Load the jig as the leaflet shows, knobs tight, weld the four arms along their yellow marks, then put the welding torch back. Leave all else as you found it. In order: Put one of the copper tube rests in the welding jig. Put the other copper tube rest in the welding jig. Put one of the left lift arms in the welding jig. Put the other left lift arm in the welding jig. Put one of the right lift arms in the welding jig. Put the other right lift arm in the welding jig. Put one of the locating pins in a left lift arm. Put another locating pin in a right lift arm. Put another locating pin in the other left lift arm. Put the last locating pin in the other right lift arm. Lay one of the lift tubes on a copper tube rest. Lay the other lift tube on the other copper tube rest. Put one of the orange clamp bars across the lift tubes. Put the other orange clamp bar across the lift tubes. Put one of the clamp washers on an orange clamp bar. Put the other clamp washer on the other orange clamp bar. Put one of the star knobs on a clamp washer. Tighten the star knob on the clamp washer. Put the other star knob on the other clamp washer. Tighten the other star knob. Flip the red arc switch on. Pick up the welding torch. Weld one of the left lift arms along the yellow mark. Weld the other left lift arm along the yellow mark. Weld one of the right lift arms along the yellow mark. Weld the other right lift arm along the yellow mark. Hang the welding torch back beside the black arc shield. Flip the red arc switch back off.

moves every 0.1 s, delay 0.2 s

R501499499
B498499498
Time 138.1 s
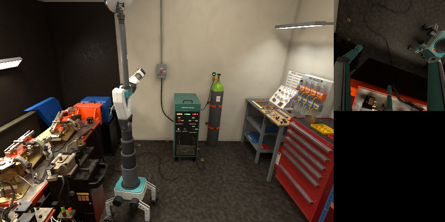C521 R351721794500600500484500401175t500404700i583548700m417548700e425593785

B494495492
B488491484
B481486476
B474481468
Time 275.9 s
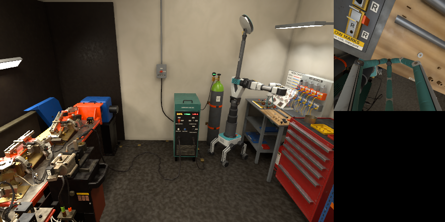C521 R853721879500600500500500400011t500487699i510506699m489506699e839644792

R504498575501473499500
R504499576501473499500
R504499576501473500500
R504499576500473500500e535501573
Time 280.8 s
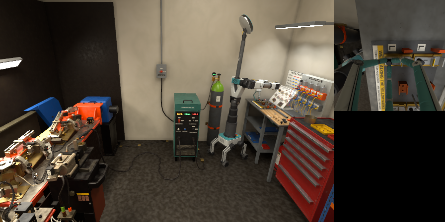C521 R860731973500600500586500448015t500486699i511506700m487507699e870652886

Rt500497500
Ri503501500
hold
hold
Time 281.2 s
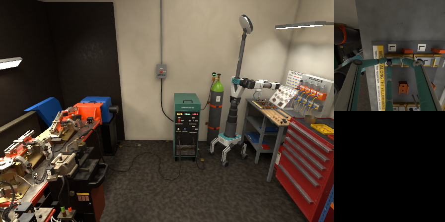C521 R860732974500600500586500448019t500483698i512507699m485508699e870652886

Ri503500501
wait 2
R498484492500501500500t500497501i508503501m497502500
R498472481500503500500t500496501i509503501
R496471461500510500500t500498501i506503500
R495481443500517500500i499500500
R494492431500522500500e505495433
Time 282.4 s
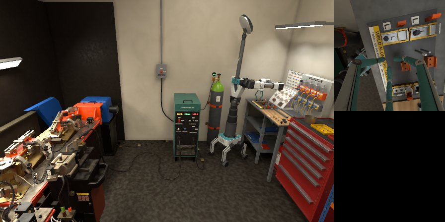C521 R858724949500600501570500429028t500480700i518510700m482510699e872647858

R492498425499525501500
R492498425499525501500
R493498425499525500500
R493498426499526500500
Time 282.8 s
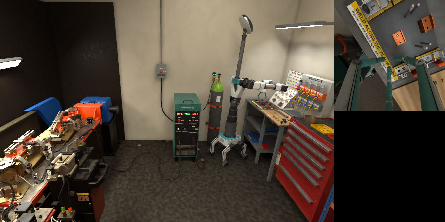C521 R856723925500600501547501412028t500480700i518510700m482510699e867647834

R493498426499526500500
R493498426499526501500
R493498425499526501500
R492498425499526501500
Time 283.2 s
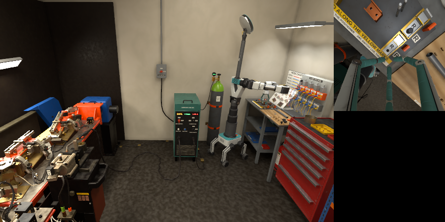C521 R855723901501600501520501402028t500480700i518510700m482510699e855646810

R492497425499525500500
R492497426499525500500
R493497426499525500500
R493498426499526500500
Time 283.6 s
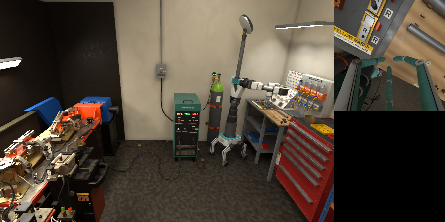C521 R853723877500600500492500400028t500480700i518510700m482510699e834644788

R493498426499526500500e413490459
R492498426500526500500e412491468
R493498426500525500500e412494474
R493498425500525500500e418493483
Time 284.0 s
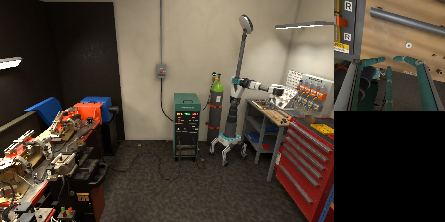C521 R851722853500600500464500407028t500480700i518510700m482510699e807640774

R493498425499525500500e422493488
R493497425499526500500e430493494
R492497426499526500500e436495498
R493497426499526500500e442496500
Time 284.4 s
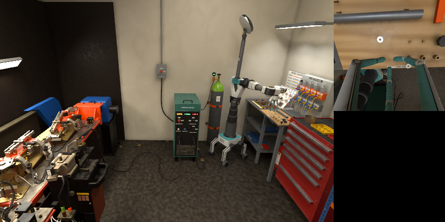C521 R849722829500600500440500420028t500480700i518510700m482510699e781638769

R493498425499526500500e452497503
R494498425499526500500e460497504
R493498425500525500500e467498505
R493498426500522500500e472500504
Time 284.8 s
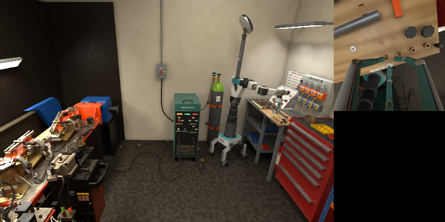C521 R847721805500600500420500441028t500480700i518510700m482510699e764637769

R493498426499518500500e479500504
R494498426e487502502
R494498429499506500500e491501502
R496497449e497503500
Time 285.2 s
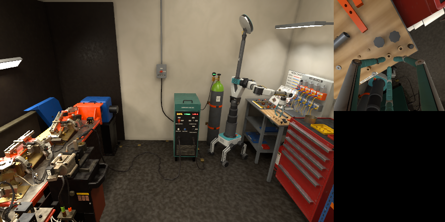C521 R845721781500600501408500461028t500480700i518510700m482510699e756637771

R497498472e500502500
R499498491
hold
hold
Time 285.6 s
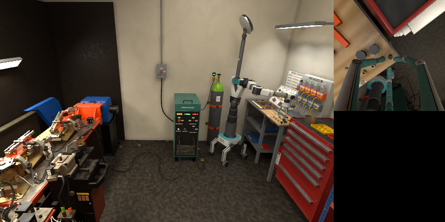C521 R843721765500600501407500464028t500480700i518510700m482510699e755637771

hold
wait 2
R502499502
hold
R502499502
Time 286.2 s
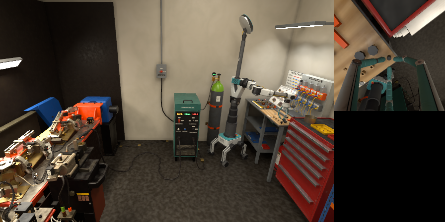C521 R844721765500600500407500464028t500480700i518510700m482510699e754637771

hold
hold
R499512502
R499524502
R499530502
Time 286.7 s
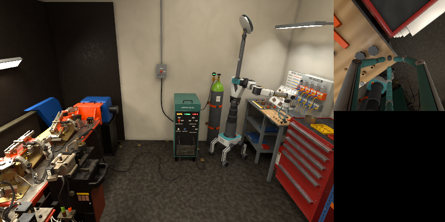C521 R844721765500600500407500464028t500480700i518510700m482510699e755637771

R499527501
R499517501
Re503507499
hold
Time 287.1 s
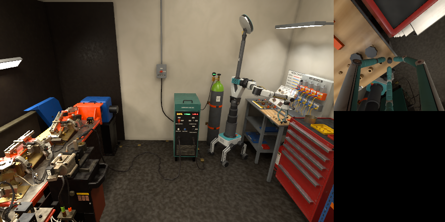C521 R844730765499600500407500464028t500480700i518510700m482510699e756639771

hold
hold
hold
Rt500506500i495497500m504498500
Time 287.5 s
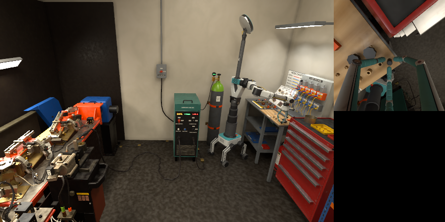C521 R844731765500600500407500464028t500480700i518510700m482510699e756640771

hold
Rt500506500i495497500m504498500
Rt500506500i495497500m504498500
Rt500506500i495497500m504498500
Rt500501499i498499499m501500499
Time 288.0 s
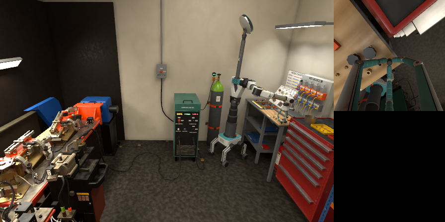C521 R844731765500600500407500464016t500487700i513507700m487508699e756640771

Rt500505497i492495496m507496497
Rt500511495i485492493m514492494
Rt500514495i482490492m518489493
hold
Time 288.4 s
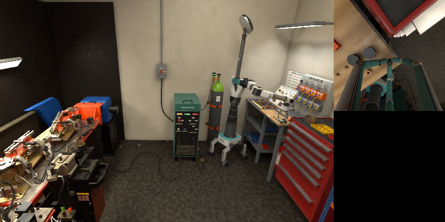C521 R844731765500600500407500464013t500489699i511506699m488507699e756640771

hold
hold
R501479507500499500500m518490493
R502462514500498500500e500492500
R503461533500493499500e501491500
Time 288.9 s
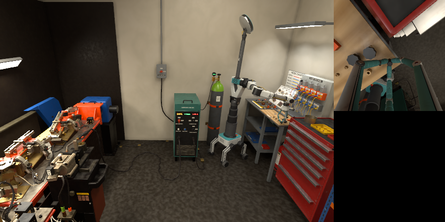C521 R844731765500600500407500464011t500490699i511506699m488507699e756639771

R504474551500488499500e506495499
R506489564500484500500e514498498
R507496570500483500500e521500497
R507498572500482501500e527502496
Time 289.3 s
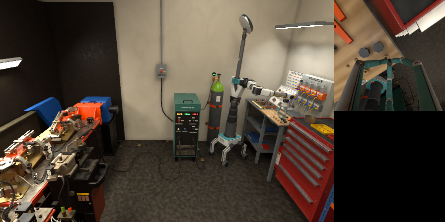C521 R845721775501600500410501457011t500490699i511506699m488507699e756636771

R507498573500482500500e529502495
R506498573500482500500e534503495
R507499573500482500500e539503495
R507499573501482500500e546504497
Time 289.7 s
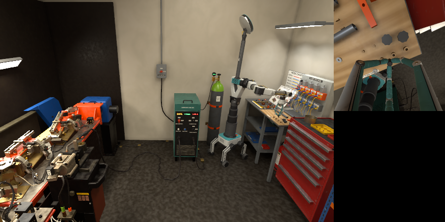C521 R847721798500600499420500440011t500490699i511506699m488507699e764637769

R507499572501482500500e553505500
R507499572501482500500e556505501
R506499572500482500500e563505505
R506499573500482500500e568505509
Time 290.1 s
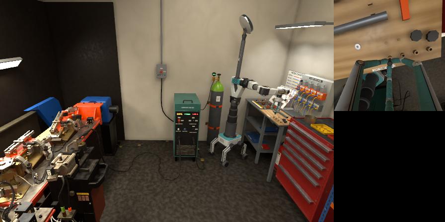C521 R850721820500600500433500425011t500490699i511506699m488507699e780638769

R506499573501483500500e570507514
R506498573501483500500
R506498572501482500500t500512496m518491492
R505498572501482500500
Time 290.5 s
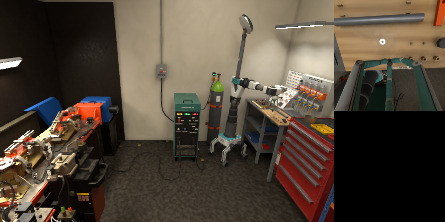C521 R852721843500600500449500414011t500490699i511506699m488507699e804640773

R505499572501482500500
R505499572500482500500
R506499572500482500500e571507552
R506498573500482500500e566506555
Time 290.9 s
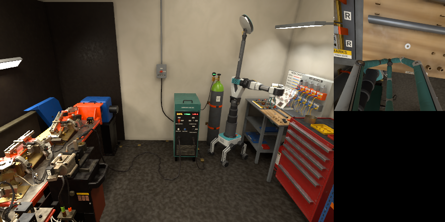C521 R854721866500600500467500406011t500490699i511506699m489507699e829643784

R505498572501482500500e559503559
R504499572501483499500e553504560
R505500571501484499500e547504562
R505505568
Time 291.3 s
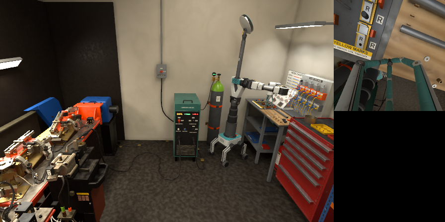C521 R857721889500600500487500401011t500490699i511506699m489507699e851645804

R504511562
R502511544
hold
hold
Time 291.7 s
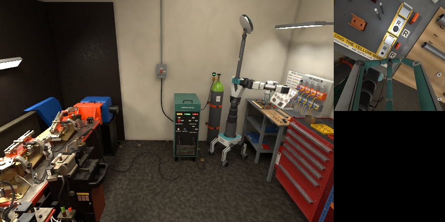C521 R859723910500600500498500400011t500490699i511506699m489507699e863647823

hold
hold
R499499501500499500500
hold
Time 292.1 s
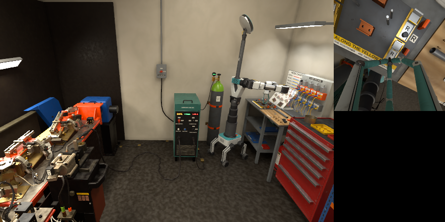C521 R859724914500600501498501400011t500490699i511506699m489507699e864648825

R498501501
R497506501
R496510501499500500500
R497512501i481490492
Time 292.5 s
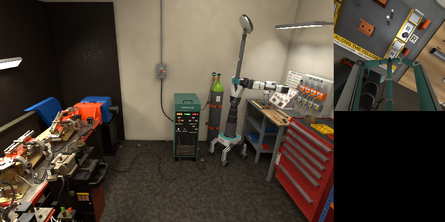C521 R859725914500600501499501400011t500490699i511506699m489507699e864648825

R498509501
hold
hold
R498500501
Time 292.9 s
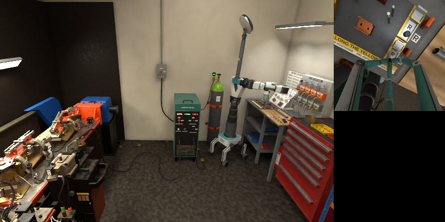C521 R859728914500600500499500400011t500490699i511506699m489507699e864650826

hold
hold
hold
hold
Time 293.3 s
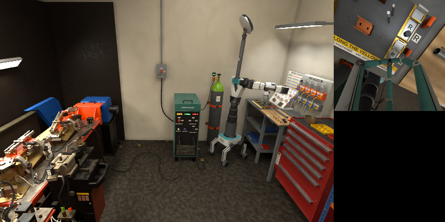C521 R859729914500600500499500400011t500490699i511506699m489507699e864650826

R498499500
R497499500
hold
R497498500
hold
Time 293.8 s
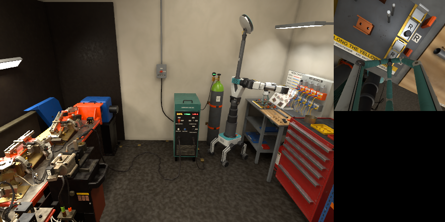C521 R858729914500600500499500400011t500490699i511506699m489507699e864650826

Rt500511496i481491492
hold
hold
R499503500
R499508500
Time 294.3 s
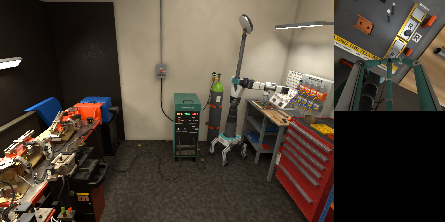C521 R858729914500600500499500400011t500490699i511506699m489507699e864650826

R498509500
R498508500
hold
hold
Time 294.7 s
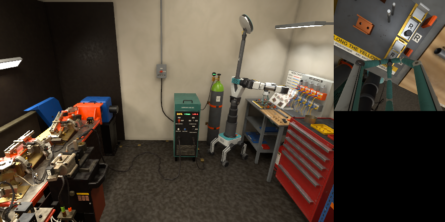C521 R858730914500600500499500400011t500490698i511506699m489507698e864650826

hold
hold
R498498500
R498491500
R498484500
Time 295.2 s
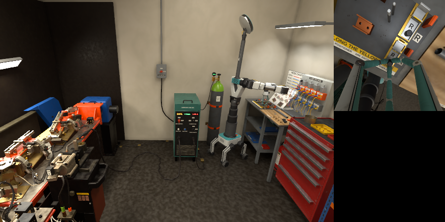C521 R858730914500600500499500400011t500490698i511506699m489506698e864650826

R498480500
R498483500
hold
hold
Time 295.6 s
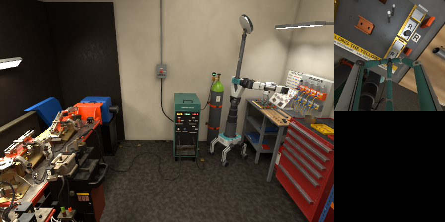C521 R858726914500600500499500400011t500490698i511506699m489507698e864649826

hold
R499498501
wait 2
R500504501
R500508501
